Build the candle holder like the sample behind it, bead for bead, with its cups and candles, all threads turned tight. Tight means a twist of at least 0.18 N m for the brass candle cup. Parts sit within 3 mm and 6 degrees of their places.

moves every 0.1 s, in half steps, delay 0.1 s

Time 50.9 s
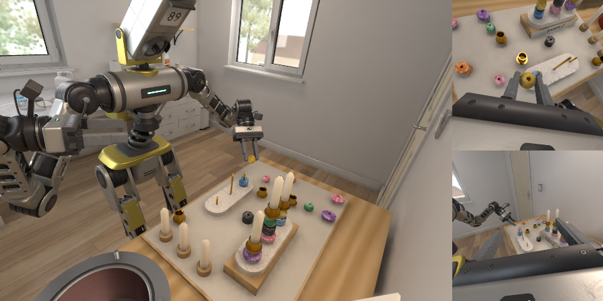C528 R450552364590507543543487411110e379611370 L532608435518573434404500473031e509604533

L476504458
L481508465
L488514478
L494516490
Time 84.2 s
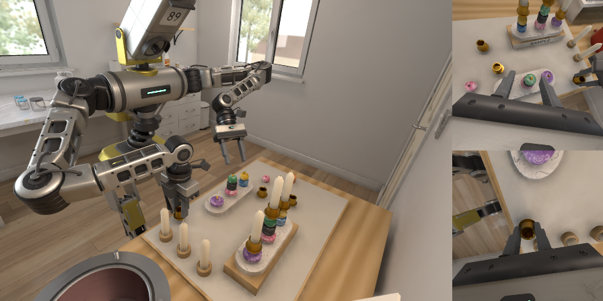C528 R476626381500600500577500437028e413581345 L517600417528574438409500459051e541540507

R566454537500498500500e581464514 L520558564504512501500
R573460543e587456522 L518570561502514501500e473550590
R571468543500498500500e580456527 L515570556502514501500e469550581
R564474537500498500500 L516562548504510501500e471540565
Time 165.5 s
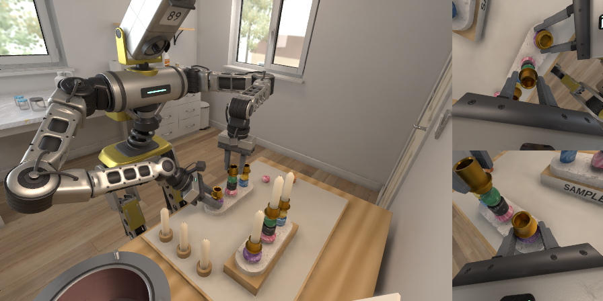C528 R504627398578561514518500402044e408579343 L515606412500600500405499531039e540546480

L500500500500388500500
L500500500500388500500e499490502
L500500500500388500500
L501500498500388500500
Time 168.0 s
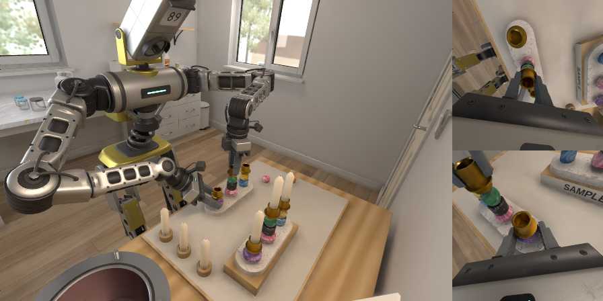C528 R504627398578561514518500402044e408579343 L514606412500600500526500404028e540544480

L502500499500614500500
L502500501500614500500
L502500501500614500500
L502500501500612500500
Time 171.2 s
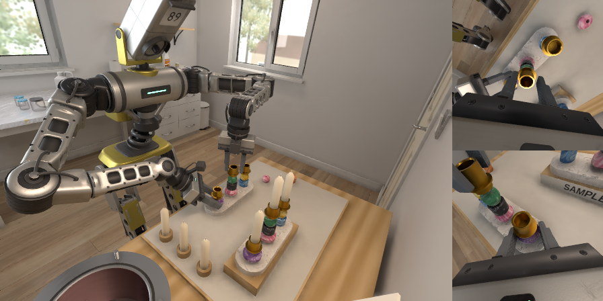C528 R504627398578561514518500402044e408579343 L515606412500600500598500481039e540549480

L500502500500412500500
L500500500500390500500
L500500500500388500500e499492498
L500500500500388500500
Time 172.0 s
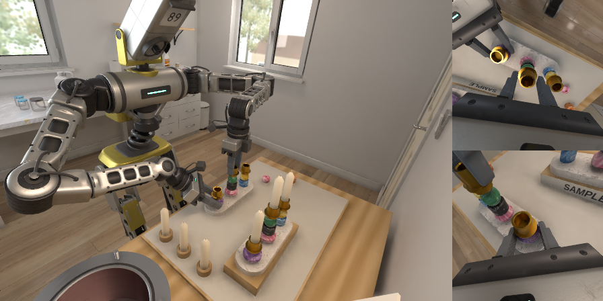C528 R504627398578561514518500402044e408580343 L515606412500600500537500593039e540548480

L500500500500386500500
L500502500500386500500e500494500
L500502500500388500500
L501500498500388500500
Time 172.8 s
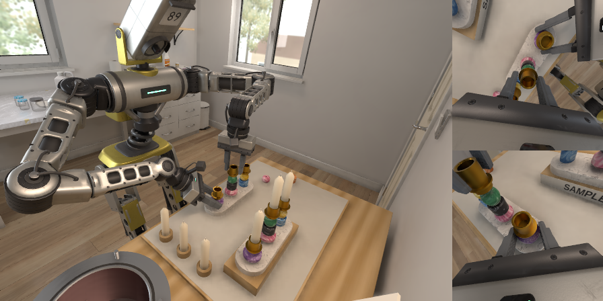C528 R504627398578561514518500402044e408579343 L515606412500600500404500528039e540546480

L500500500500388500500
L500500500500386500500
L500500500500386500500
L500500500500388500500e499492498
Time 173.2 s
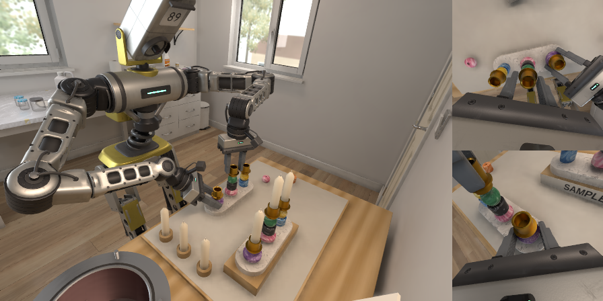C528 R504627398578561514518500402044e408579343 L515606412500600500415500448039e540546480

L500500500500388500500
L501500498500386500500
L500502500500386500500
L502500501500388500500e499490502
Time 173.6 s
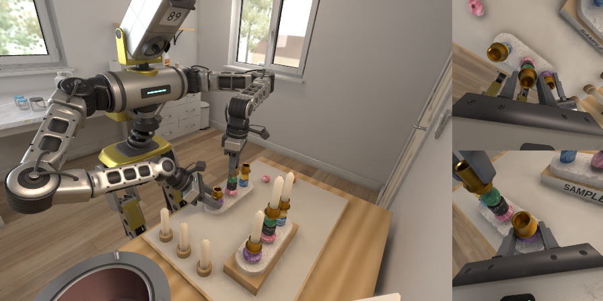C528 R504627398578561514518500402044e408579343 L514606412500600500481500402039e540545480

L502500501500396500500
L501500498500432500500
hold
L500500500
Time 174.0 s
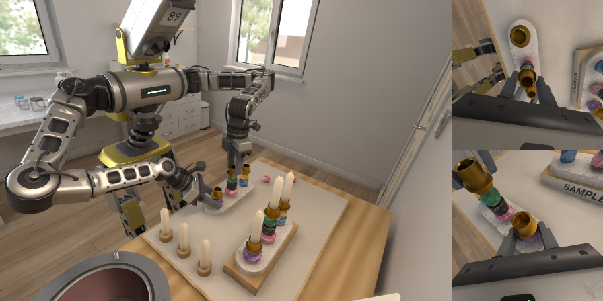C528 R504627398578561514518500402044e408579343 L515606412500600500549500413039e539543480

L500500500500500500461
hold
hold
hold
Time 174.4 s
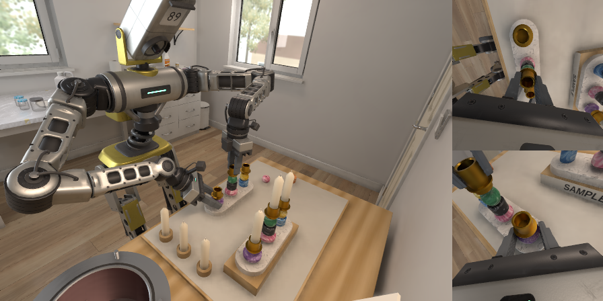C528 R504627398578561514518500402044e408579343 L514606412500600500551500414028e539543480

L501500498500508500500
L501500498500544500500
L501500498500582500500
L501500498500602500500
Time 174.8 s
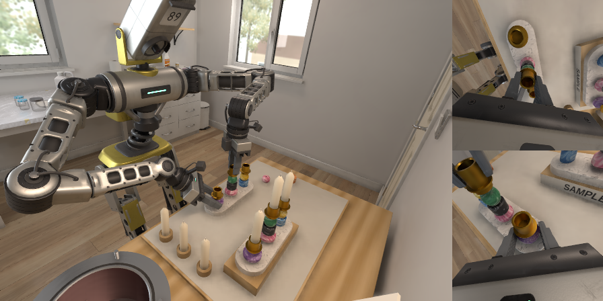C528 R504627398578561514518500402044e408579343 L514606412500600500531500405028e539543480

L501500498500606500500
L500500500500606500500
L500500500500604500500e500500500
L500500500500604500500
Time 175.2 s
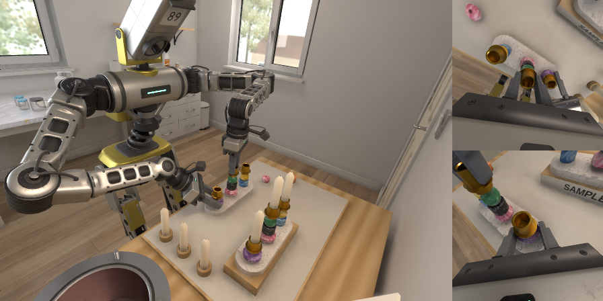C528 R504627398578561514518500402044e408579343 L514606412500600500456500410028e540545480

L502500501500606500500
L502500501500606500500
L502500501500604500500
L502500501500604500500
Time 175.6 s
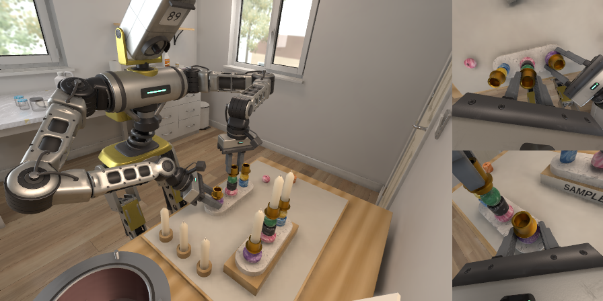C528 R504627398578561514518500402044e408579343 L514606412500600500406500467028e540546480

L502500501500604500500
L502500501500606500500e500500500
L502500501500606500500
L502500501500604500500
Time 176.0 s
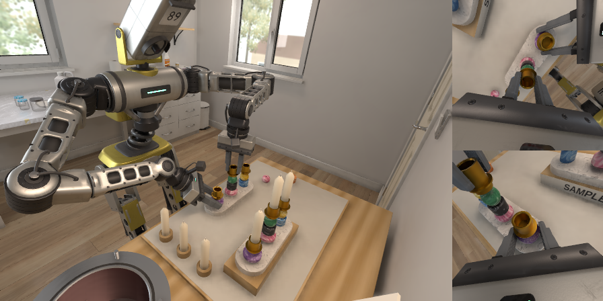C528 R504627398578561514518500402044e408579343 L514606412500600500410500543028e540547480

L504498501500602500500
L504498501500588500500
L502498499500570500500
L501498498500548500500
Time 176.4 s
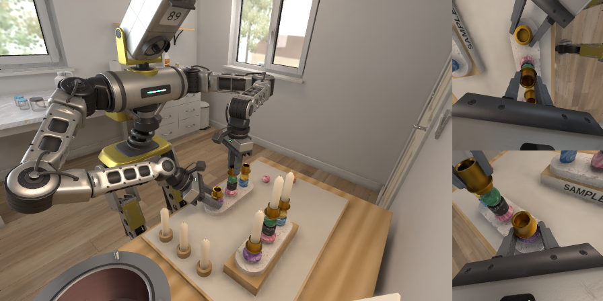C528 R504627398578561514518500402044e408579343 L515606413500600500456500590028e540548480

L499500498500530500500
L500500500500516500500
hold
hold
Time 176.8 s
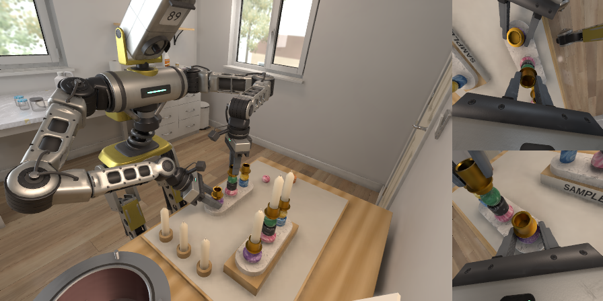C528 R504627398578561514518500402044e408579343 L515606412500600500473500596028e540548480

L500500500500502500514
hold
hold
hold
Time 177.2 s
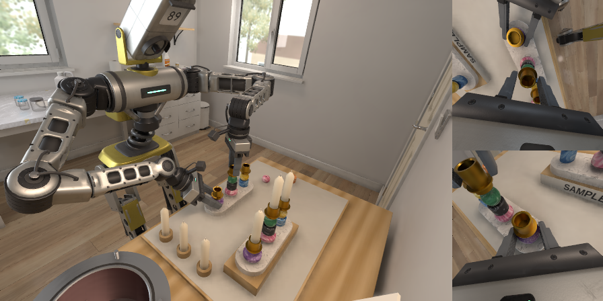C528 R504627398578561514518500402044e408579343 L515606412500600500473500596042e540548480

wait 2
R498502499499500502519 L501500498500492500500
L501500498500454500500e499492498
L500500500500412500500
L500500500500392500500
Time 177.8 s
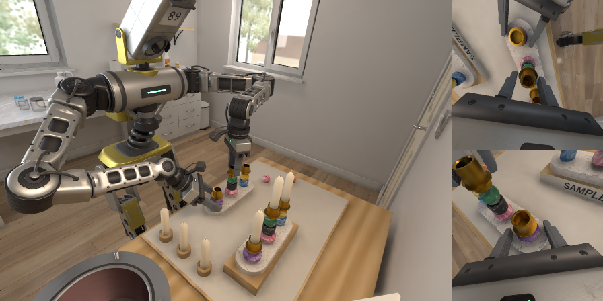C528 R504628398578561514518500402063e408579343 L515606412500600500461500592042e540547480

R502494501 L500496500500396500500
R500480500 L500482500500434500500
R496462499e503472490 L501466502500474500500
R490442493499502504500e499454483 L507460510498492501500
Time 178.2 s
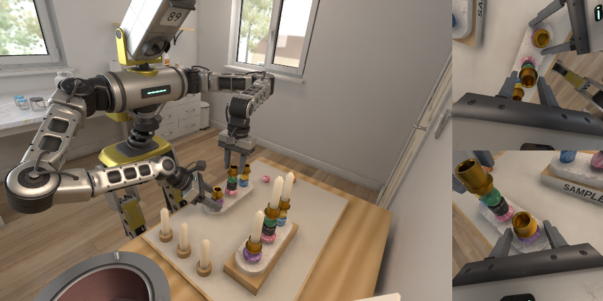C528 R504626398578561514518500402063e408578343 L515604412500600500412500547042e540546480

R481426486500502506500e489440480 L515464521493492502500
R467422476500502508500e469434479 L523472529486484504500
R453428468498500508475e449430482 L526480532481478509500
R441438459498500508500 L530486535479474509500
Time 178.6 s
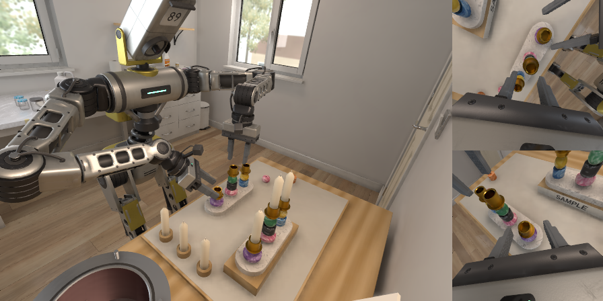C528 R499611395576564513517500401063e405567339 L518597416498600494408500539042e541544488

R432452452500502508500 L531490536477472508500
R426466446500502508500 L531492536478474506500
R421478442498502508500 L532492534476474504508
R419488442498500508500 L534492534476474504500
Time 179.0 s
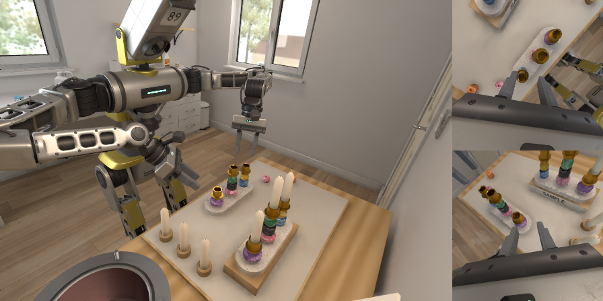C528 R485601385572569512516500401038e386555338 L524594424495597477402500520042e542546507

R421498440500500508500 L533494536477472502500
R424510439499502510500 L535494537477472502500
R427522440497502510500 L536494535475474499500
R446534449498500508500 L535494537476474497500
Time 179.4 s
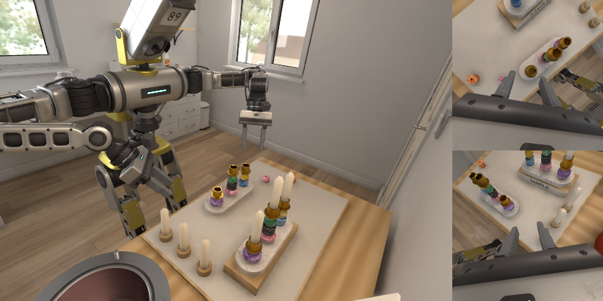C528 R468600372568573510515500401038e362553347 L532593431500591459400500500050e537549525

R468542460498500506500 L537494537476474497500
R492542477 L540496536476472497500
R507534491499502504500 L540496536476472495500
R509518498 L537494537477474494500
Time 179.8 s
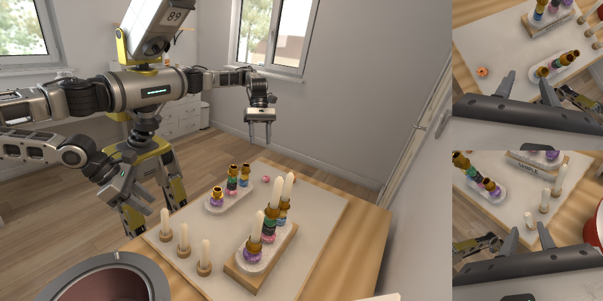C528 R460608364565576509514500401038e354553352 L540591439511582444402499480050e528552542

L537494539477474492500
L539494540477472492500
R500500500 L537494539480474490500
L534496534482478491500
